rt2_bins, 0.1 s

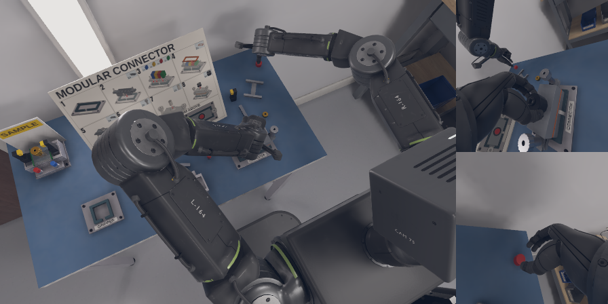R 689 -185 895, 0 0 -100, 73 -69 0, 29, tips 13 19 105, 20 60 106, 6 60 105, -8 34 55, -18 33 50. L 405 -4 944, 0 1 -100, -72 69 0, 29, tips 13 -18 104, 20 -60 105, 5 -59 105, -9 -34 48, -18 -34 43. Base. Camera 151 245 1711, 30 -19 -94, -44 -90 4

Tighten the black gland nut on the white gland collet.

0 128 128 128 128 128 128 164 128 128 128 128 128 128 128 128 128 128 128 128 128 128 128 128 128 128 128 128 108 212 128 128 128 128 128 128 128 128 128 128 128 128 128 128 128 128 128 128
